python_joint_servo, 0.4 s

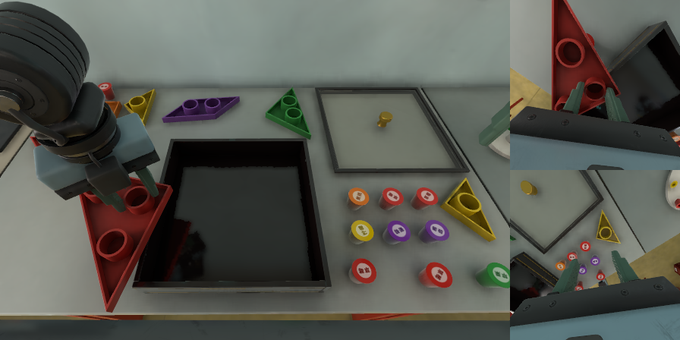R joints 146 70 -95 118 -75 102 -106, 425 -350 177, 0 -1 -100, -43 -90 1, 60. L joints 144 47 -104 131 -78 82 -68, 389 179 101, 0 0 -100, 52 -85 0, 39. Torso joints 329. Base. Head 0 55. Camera 211 0 419, 58 0 -82, 0 -100 0
right.servo_j([2.547, 1.225, -1.655, 2.058, -1.304, 1.780, -1.846])
right.gripper.move(0.060)
left.servo_j([2.507, 0.819, -1.817, 2.278, -1.360, 1.435, -1.182])
left.gripper.move(0.039)
torso.move(0.329)
base.move(0.000, 0.000, 0.000)
head.move(0.002, 0.957)

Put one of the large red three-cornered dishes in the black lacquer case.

left.servo_j([2.450, 0.546, -1.751, 2.116, -1.345, 1.421, -1.537])
left.gripper.move(0.029)
head.move(0.000, 0.956)
